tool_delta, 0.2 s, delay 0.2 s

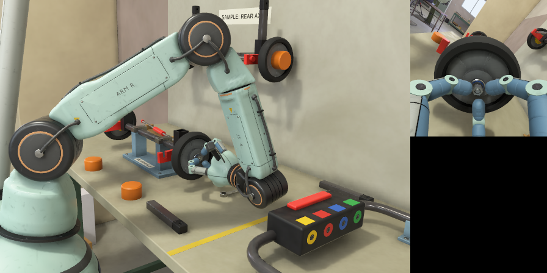R -6 322 989, -59 0 80, 80 -14 59, 21, tips 0 -18 133, 16 9 133, -16 10 133. Base. Camera 422, 1 25 97, 100 -2 0

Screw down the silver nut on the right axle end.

R501499500500500406490t500505500i496497500m504497500 B500500500
